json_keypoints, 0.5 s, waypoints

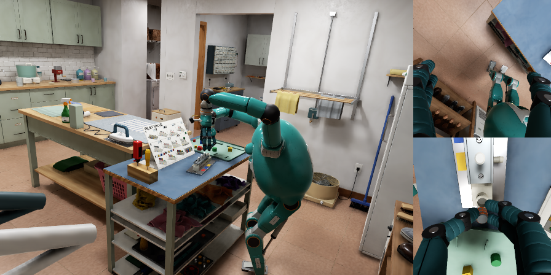R 450 -140 938, 0 -1 -100, 98 -21 0, 8, tips 0 -13 145, 12 12 147, -12 13 147. L 398 426 1156, 0 0 -100, 35 -94 1, 126, tips 0 75 145, 12 -74 147, -12 -74 147. Base. Camera 197 1747 1597, 14 -95 -29, -98 -16 7
{"right": {"points": [449.4, -138.9, 1058.5, 435.9, -136.6, 938.4, 463.5, -142.5, 938.5], "thumb": [0.0, -12.8, 144.9], "index": [11.5, 11.8, 146.8], "middle": [-11.5, 13.1, 147.2]}, "left": {"points": [397.4, 426.1, 1276.3, 423.0, 357.0, 1156.7, 372.4, 494.0, 1155.9], "thumb": [0.0, 75.1, 145.4], "index": [11.5, -74.1, 146.5], "middle": [-11.5, -74.1, 146.5]}, "base": [0.0, 0.0, 0.000]}

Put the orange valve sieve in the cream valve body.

{"right": {"points": [446.6, -141.6, 1041.2, 437.4, -139.2, 921.2, 457.0, -143.4, 921.2], "thumb": [0.0, -3.8, 141.0], "index": [11.5, 11.7, 146.8], "middle": [-11.5, -0.7, 141.6]}, "left": {"points": [397.5, 426.0, 1276.2, 423.1, 356.9, 1156.6, 372.4, 493.9, 1155.8]}}
